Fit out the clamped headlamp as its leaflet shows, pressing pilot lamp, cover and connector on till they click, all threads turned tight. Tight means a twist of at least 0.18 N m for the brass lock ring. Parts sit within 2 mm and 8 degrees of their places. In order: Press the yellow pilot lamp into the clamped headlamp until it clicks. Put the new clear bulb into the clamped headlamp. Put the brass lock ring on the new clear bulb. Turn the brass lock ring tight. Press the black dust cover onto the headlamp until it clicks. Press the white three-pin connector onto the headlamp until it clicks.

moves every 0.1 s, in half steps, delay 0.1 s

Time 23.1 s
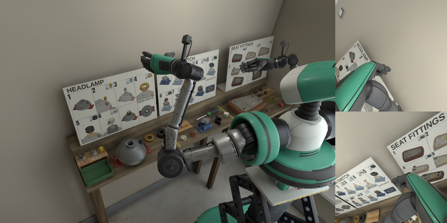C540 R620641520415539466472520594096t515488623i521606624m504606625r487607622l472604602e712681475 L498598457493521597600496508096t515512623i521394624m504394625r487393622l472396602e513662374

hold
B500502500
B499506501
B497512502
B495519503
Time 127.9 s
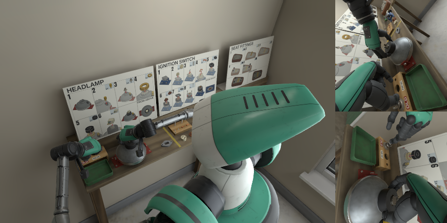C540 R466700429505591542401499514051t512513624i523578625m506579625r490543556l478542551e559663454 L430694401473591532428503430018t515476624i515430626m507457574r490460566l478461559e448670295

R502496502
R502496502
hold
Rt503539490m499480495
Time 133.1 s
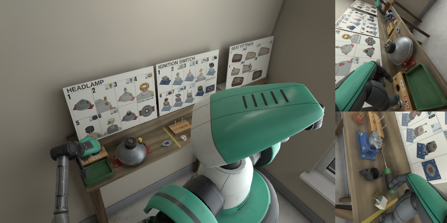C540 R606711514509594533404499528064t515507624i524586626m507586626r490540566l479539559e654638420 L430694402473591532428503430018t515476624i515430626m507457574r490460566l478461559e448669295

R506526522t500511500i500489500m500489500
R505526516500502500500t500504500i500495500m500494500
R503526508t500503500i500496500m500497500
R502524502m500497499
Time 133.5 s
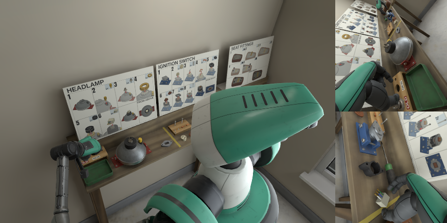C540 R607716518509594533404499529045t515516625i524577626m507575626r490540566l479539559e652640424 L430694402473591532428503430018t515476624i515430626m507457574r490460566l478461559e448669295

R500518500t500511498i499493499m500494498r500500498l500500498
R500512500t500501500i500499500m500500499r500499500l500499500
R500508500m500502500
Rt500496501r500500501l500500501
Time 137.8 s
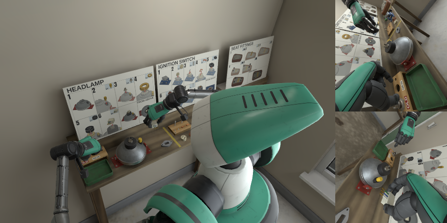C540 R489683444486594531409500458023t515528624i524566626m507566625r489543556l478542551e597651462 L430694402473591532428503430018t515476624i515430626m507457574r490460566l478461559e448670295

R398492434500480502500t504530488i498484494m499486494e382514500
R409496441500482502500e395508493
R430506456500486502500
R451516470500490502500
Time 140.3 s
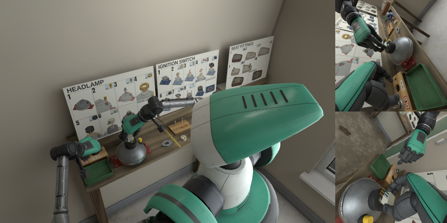C540 R467692430480594528416499445024t515527624i524566625m507566625r489543556l478542551e573657460 L430694402473591532428503430018t515476624i515430626m507457574r490460566l478461559e448670295

R502512500
R502516500t502525492i498487496m499489496
R500520502t503528490i498486496m499488495
R500522502t504530489i498485496m499486495
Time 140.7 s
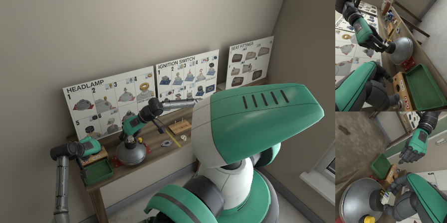C540 R467693430479594528416498445023t514527624i523565625m506566625r489543556l478542551e574658460 L430694401473591532428503430018t515476624i515430626m507457574r490460566l478461559e448669295

R500524502
Rt505530489i498485495
Rt504530489
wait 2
R500514504
R500504504
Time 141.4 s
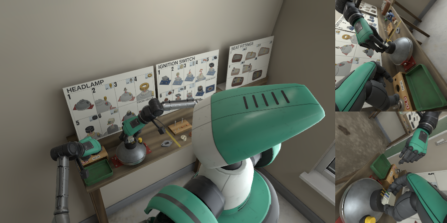C540 R467693430479594528416498445023t514527624i523565625m506565624r489543556l478542551e574658460 L430694401473591532428503430018t515476624i515430626m507457574r490460566l478461559e448670295

R500498504
R500494502
R500494502
R500494502
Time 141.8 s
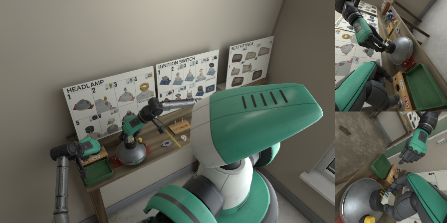C540 R467692430480594528416499445023t515527624i523565625m507566625r489543556l478542551e574658460 L429694402473591532428503430018t515476624i515430626m507457574r490460566l478461559e448670295

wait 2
R500498502t501516496i499492498m499493497
Rt499500500i500499500m500499500
Rt500499500i500501500m500501500
R500496502t500499500i500502500m500502500
R500484502t500499500i500502500m500502500
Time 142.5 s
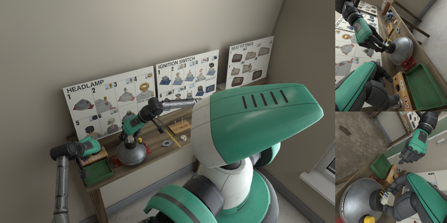C540 R467692430480594528416499445027t515525624i524567626m507568625r489543556l478542551e574658460 L429694402473591532428503430018t515476624i515430626m507457574r490460566l478461559e448669295

R502466502t500498500i500502500m500502500
R514442501500502500500t500492500i500508500m500508500r500499504l500499503e506470505
R534428501502508500500t500489500i500511500m500511500
R569442504504516502500i500509500m500509500r500498507l501498506
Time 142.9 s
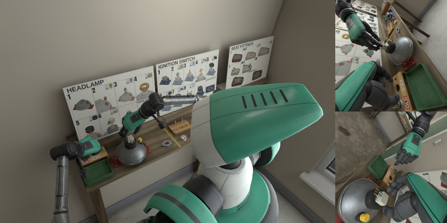C540 R469682431481594529415499447041t515519624i524575626m507575626r490542559l478541553e575653461 L429694402473591532428503430018t515476624i515430626m507457574r490460566l478461559e448669295

R599470506506524501500r500500504l501499504
R615488511508528501500r500501503l500500503
R615492511508528501500r500500502l500500502
R605494507506524501500r500500502
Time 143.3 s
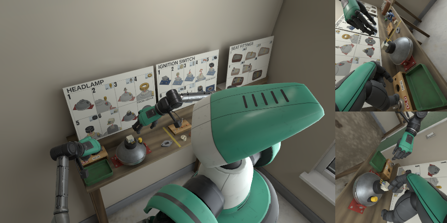C540 R491677433484592536407499463051t515514624i524579626m507580626r490542563l478540557e594650462 L430694402473591532428503430018t515476624i515430626m507457574r490460566l478461559e448669295

R589494507506522501500
R565496505504516500500r500499501l501500501
R542498503502510498500r500499501
R520500502l501500501
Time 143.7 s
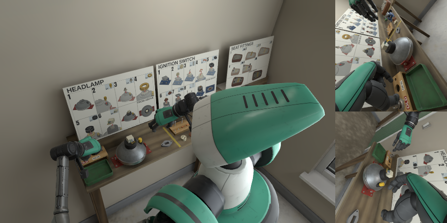C540 R505676434488591541404499473051t515514624i524579626m507580626r490541565l479540559e608647460 L430694402473591532428503430018t515476624i515430626m507457574r490460566l478461559e448669295

Rr500499501
R500500500500502500500
hold
hold
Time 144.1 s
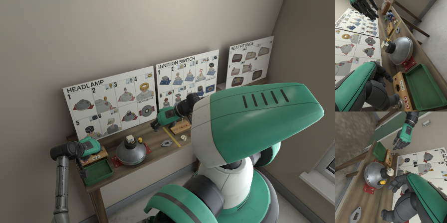C540 R506677434488591541403499475051t515514624i524579626m507580626r490540566l479540559e609647460 L429694402473591532428503430018t515476624i515430626m507457574r490460566l478461559e448669295

hold
hold
hold
hold
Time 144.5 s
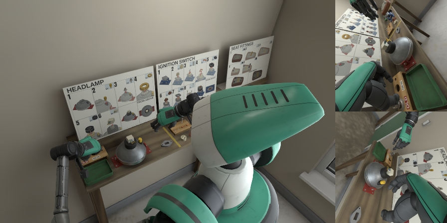C540 R506677434489591541403499475051t515514624i524579626m507580626r490540566l479540559e609647460 L430694402473591532428503430018t515476624i515430626m507457574r490460566l478461559e448669295

hold
hold
hold
hold
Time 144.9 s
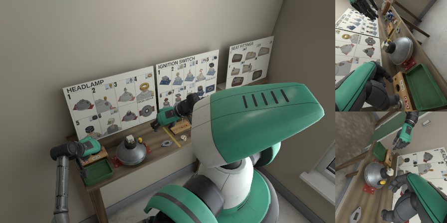C540 R506677434489591541403499475051t515514624i524579626m507580626r490540566l479540559e609647460 L430694402473591532428503430018t515476624i515430626m507457574r490460566l478461559e448669295

done
